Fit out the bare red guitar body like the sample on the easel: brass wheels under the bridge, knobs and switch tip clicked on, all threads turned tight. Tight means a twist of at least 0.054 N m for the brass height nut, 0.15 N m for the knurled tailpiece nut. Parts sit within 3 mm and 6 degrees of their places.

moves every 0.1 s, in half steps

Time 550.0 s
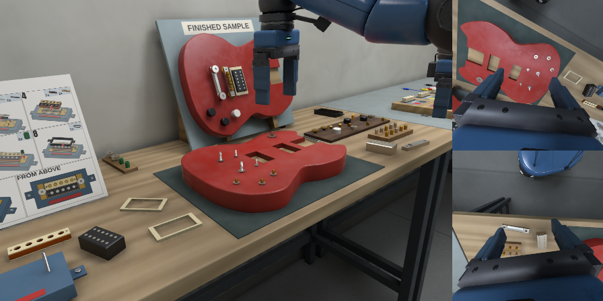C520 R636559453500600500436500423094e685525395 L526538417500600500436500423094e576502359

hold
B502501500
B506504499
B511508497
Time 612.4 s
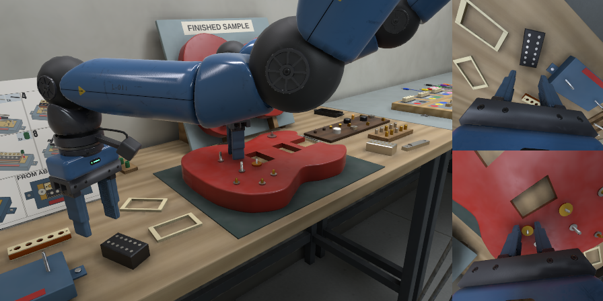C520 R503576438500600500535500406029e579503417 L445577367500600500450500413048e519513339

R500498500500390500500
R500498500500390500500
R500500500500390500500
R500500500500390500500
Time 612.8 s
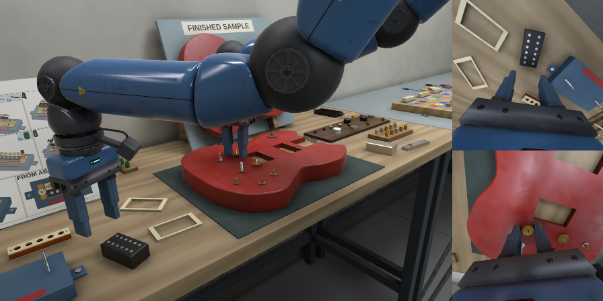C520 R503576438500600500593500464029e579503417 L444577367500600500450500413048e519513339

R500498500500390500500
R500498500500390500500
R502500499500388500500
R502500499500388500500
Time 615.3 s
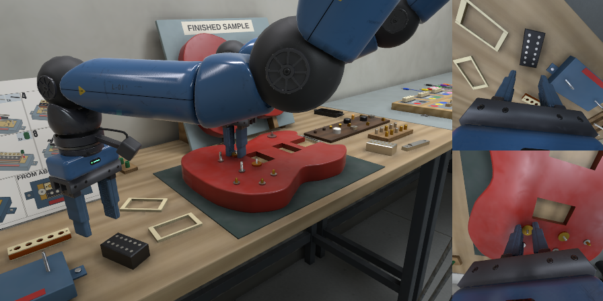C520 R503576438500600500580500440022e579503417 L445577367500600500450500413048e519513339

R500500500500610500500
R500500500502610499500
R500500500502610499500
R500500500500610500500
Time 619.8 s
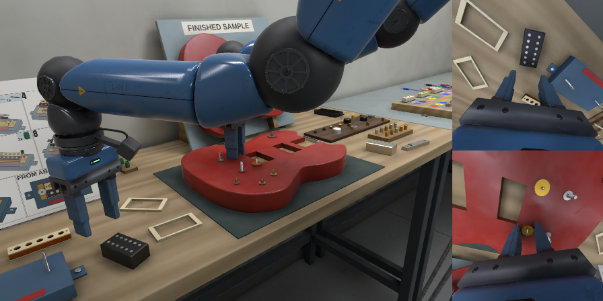C520 R503576438500600500455500410029e579503417 L444577367500600500450500413048e519513339

R500498500500396500500
R500498500500398500500
R503500501500398500500
R503500501500398500500
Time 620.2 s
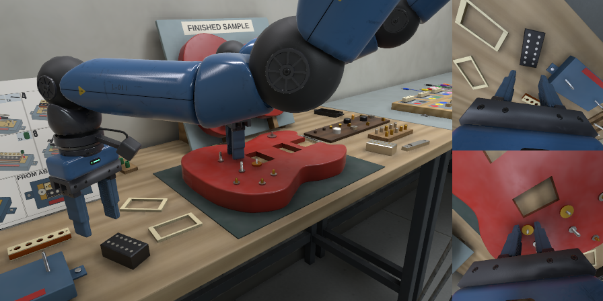C520 R503576438500600500541500409029e579503417 L444577367500600500450500413048e519513339

R500500500500396500500
R499498498500396500500
R500498500500398500500
R500500500500398500500
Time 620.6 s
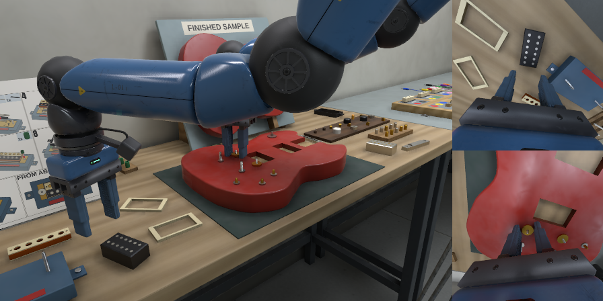C520 R503576438500600500590500455029e579503417 L445577367500600500450500413048e519513339

R500500500500398500500
R500500500500396500500
R502500499500396500500
R502498499500396500500
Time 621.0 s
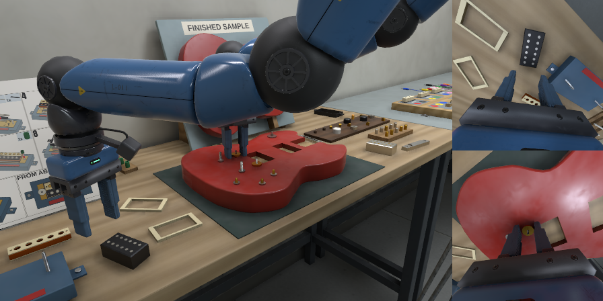C520 R503576438500600500591500541029e579502417 L444577367500600500450500413048e519513339

R502500499500398500500
R500500500500404500500
R500500500500440500500
hold
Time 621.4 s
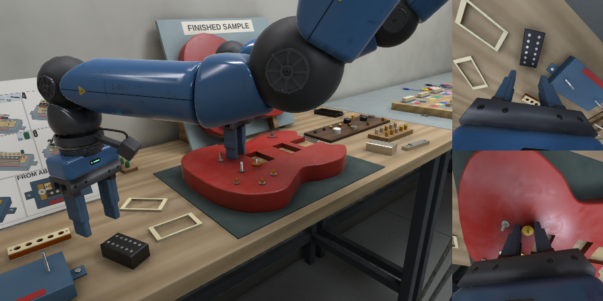C520 R503576438500600500548500588029e579502417 L445577367500600500450500413048e519513339

hold
R500498500500500500486
hold
hold
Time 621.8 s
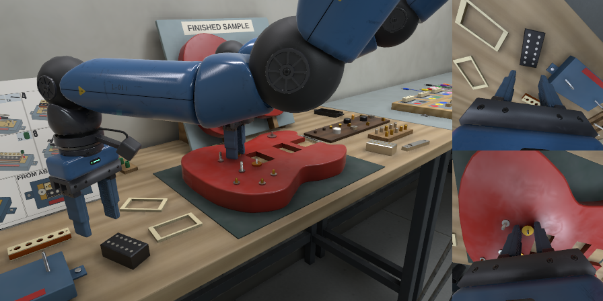C520 R503576438500600500547500588028e579502417 L445577367500600500450500413048e519513339

hold
hold
hold
R502500499500508500492
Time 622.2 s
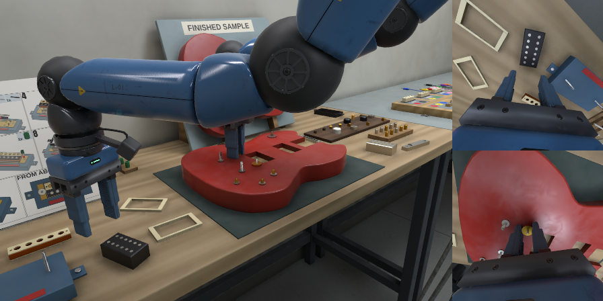C520 R503576438500600500547500588022e579502417 L445577367500600500450500413048e519513339

R502500499500548500500
R502500499500588500500
R502500499500606500500
R502500499500610500500
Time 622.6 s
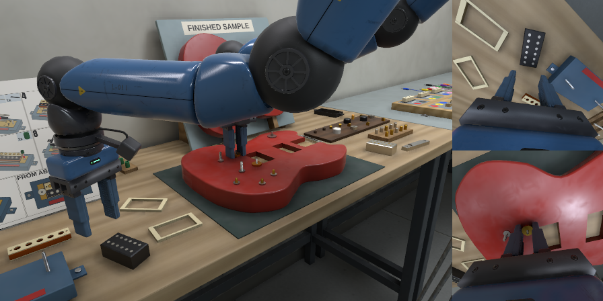C520 R503576438500600500591500540022e579502417 L444577367500600500450500413048e519513339

R500500500500610500500
R500500500500610500500
R500500500500610500500
R500500500500610500500
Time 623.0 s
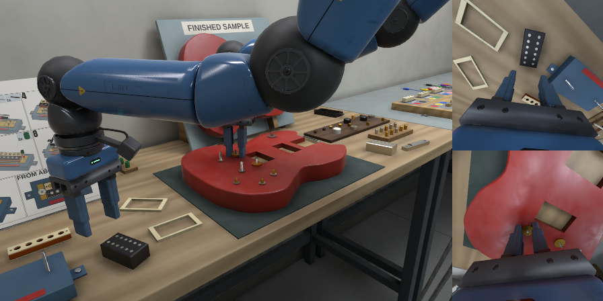C520 R503576438500600500591500459022e579503417 L445577367500600500450500413048e519513339

R500500500500610500500
R500500500500610500500
R500500500500610500500
R500500500500610500500
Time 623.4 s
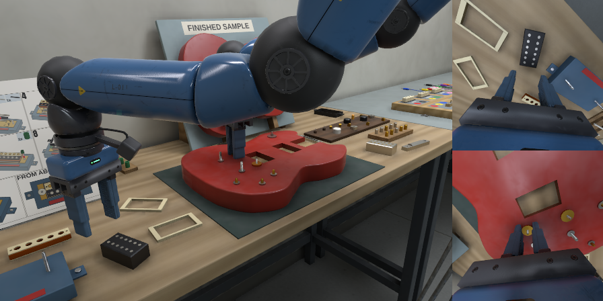C520 R503576438499600500531500405022e579503417 L445577367500600500450500413048e519513339

R500500500500610500500
R500500500500610500500
R498500501500610500500
R498500501500610500500
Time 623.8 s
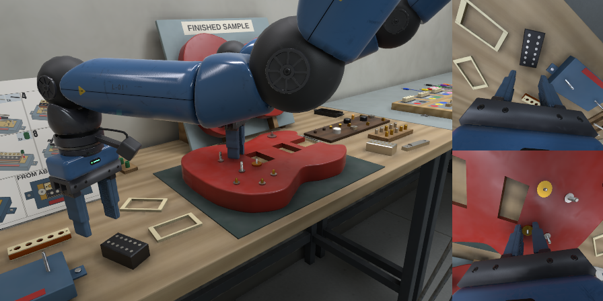C520 R503576438500600500460500409022e579503417 L445577367500600500450500413048e519513339

R498500501500610500500
R498500501500612500500
R498500501500612500500
R500500500500610500500
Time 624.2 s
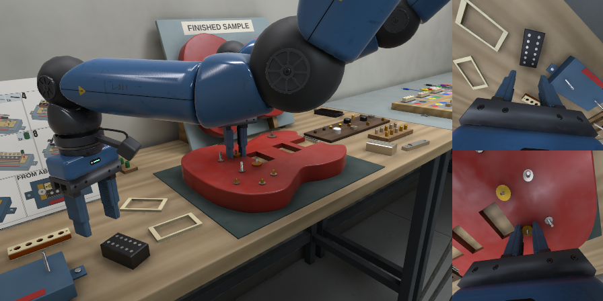C520 R503576438500600500402500480022e579503417 L445577367500600500450500413048e519513339

R501500502500610500500 L500500500
R501500502499610498500
R501500502499610498500
R501500502502610499500
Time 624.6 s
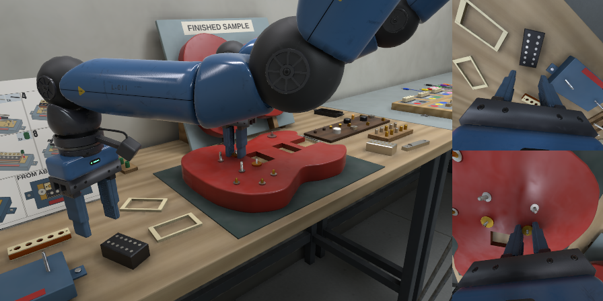C520 R503576438500600500419500559022e579503417 L444577367500600500450500413048e519513339

R501500502502610499500
R501500502500602500500
R501500502500564500500
hold
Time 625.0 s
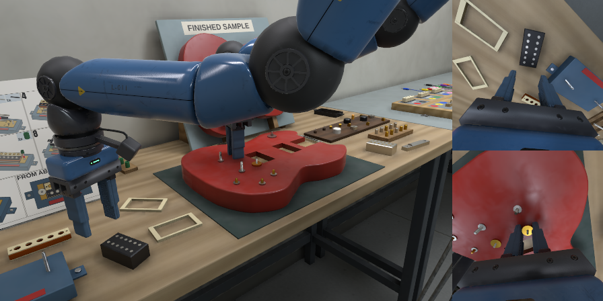C520 R503576438500600500466500594022e579502417 L444577367500600500450500413048e519513339

R501500502500504500500
hold
hold
R501500502500546500500
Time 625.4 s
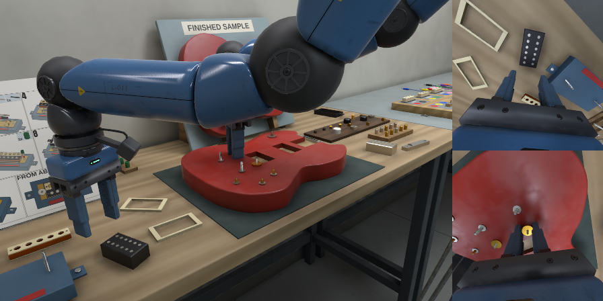C520 R503576438500600500471500596022e579502417 L444577367500600500450500413048e519513339

R501500502500584500500
R501500502500560500500
R502500499500522500500
hold
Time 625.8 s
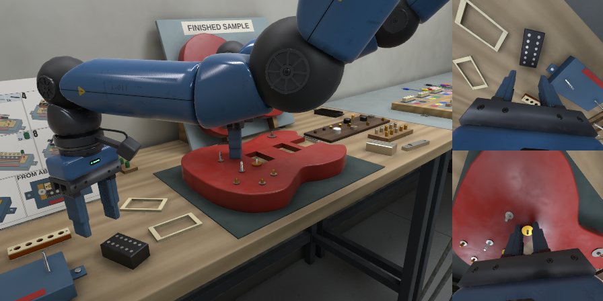C520 R503576438500600500508500600022e579503417 L444577367500600500450500413048e519513339

hold
R501500502499498498510
R501500502500500500507
hold
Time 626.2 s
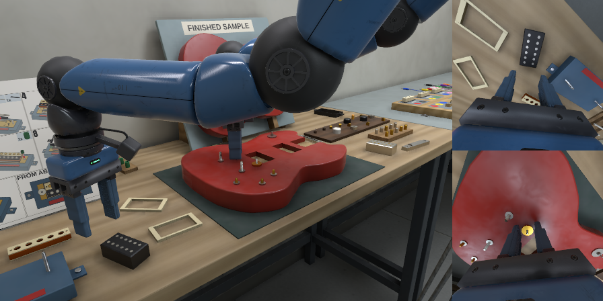C520 R503576438500600500508500600032e579502417 L444577367500600500450500413048e519513339

R502500499500500500500
R500500500500492500500
R500500500500452500500
R500498500500412500500
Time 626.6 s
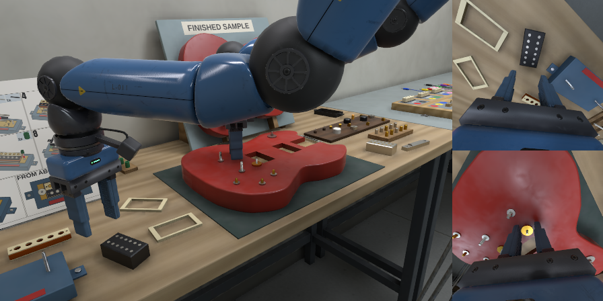C520 R503577438500600500493500600029e579502417 L445577367500600500450500413048e519513339

R499498498500394500500
R499500498500390500500
R502500499500390500500
R503498501500390500500
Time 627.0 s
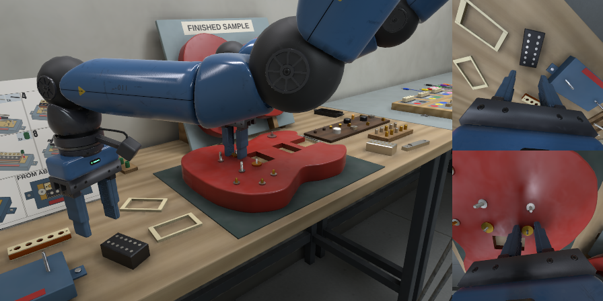C520 R503576438500600500422500563029e579502417 L444577367500600500450500413048e519513339

R500500500500390500500
R500500500500390500500
R500498500500390500500
R500500500500390500500
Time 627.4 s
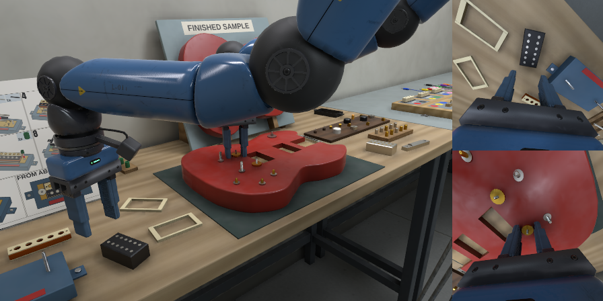C520 R503576438500600501403500474029e579503417 L444577367500600500450500413048e519513339

R500500500500390500500
R502498499500390500500
R502498499500390500500
R500500500500390500500
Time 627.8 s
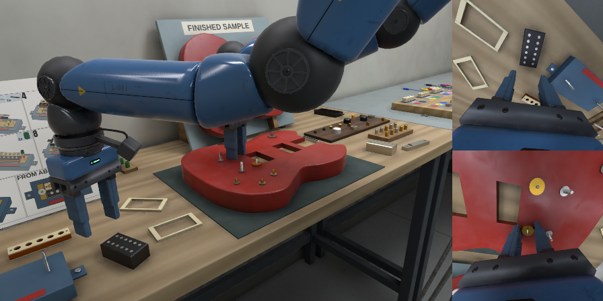C520 R503576438500600500446500416029e579503417 L444577367500600500450500413048e519513339

R500500500500390500500
R500498500500388500500
R500498500500388500500
R500500500500390500500
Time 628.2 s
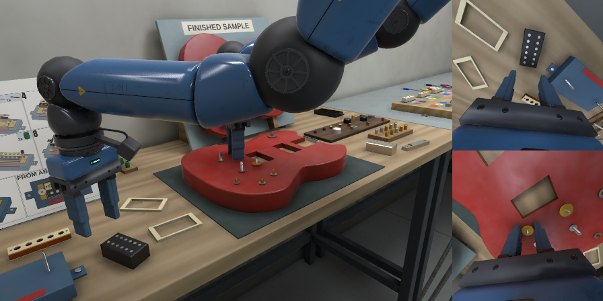C520 R503576438499600500537500407029e579503417 L444577367500600500450500413048e519513339

R500500500500390500500
R500498500500390500500
R500498500500390500500
R500500500500390500500
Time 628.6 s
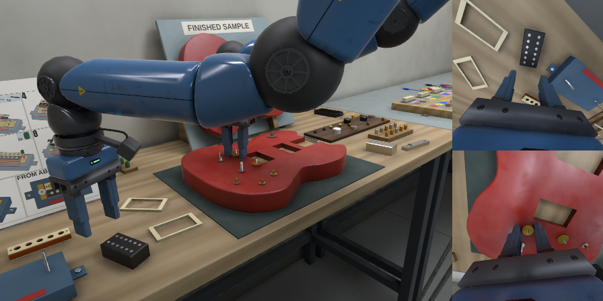C520 R503576438500600500594500465029e579503417 L445577367500600500450500413048e519513339

R502500499500390500500
R502500499500390500500
R502500499500390500500
R500500500500390500500
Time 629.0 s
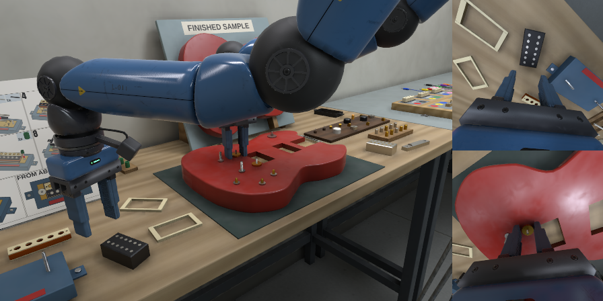C520 R503576438500600500589500546029e579502417 L445577367500600500450500413048e519513339

R500500500500390500500
R500500500500398500500
R500498500500436500500
hold
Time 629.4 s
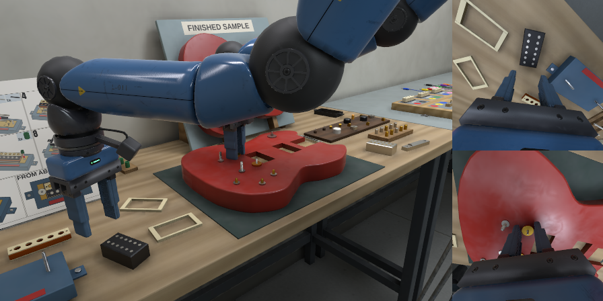C520 R503576438500600500549500587029e579502417 L444577367500600500450500413048e519513339

hold
R502500499500500500486
hold
hold
hold
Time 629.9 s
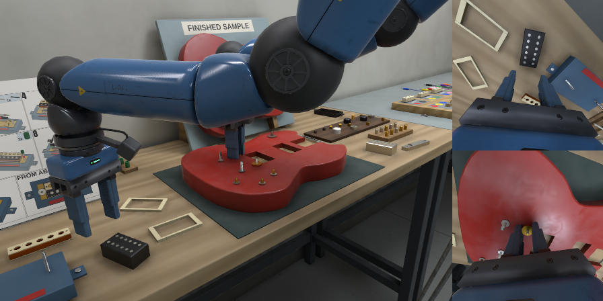C520 R503576438500600500547500588021e579502417 L445577367500600500450500413048e519513339

R500500500
hold
R500500500500508500493
R500500500500546500504
R500500500500588500500
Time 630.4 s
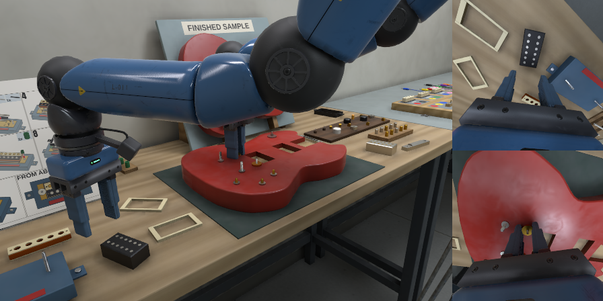C520 R503576438500600500560500580021e579502417 L445577367500600500450500413048e519513339

R500500500500606500500
R500500500500610500500
R500500500500612500500
R500500500500610500500
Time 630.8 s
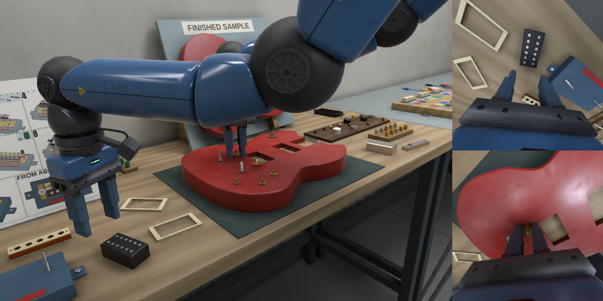C520 R503576438500600499599500510021e579502417 L445577367500600500450500413048e519513339

R500500500500610500500
R500500500502610499500
R500500500502610499500
R500500500500610500500
